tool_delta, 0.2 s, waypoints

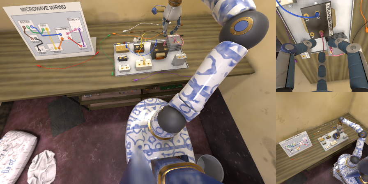R 173 426 577, 3 100 4, 55 -5 83, 30, tips 0 -23 146, 20 12 147, -20 11 146. Base. Head -7 66. Camera 1455, 0 91 41, 100 0 0

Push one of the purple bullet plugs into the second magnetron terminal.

R500501491501500500501t500500500i500500500m500500500 B500500500
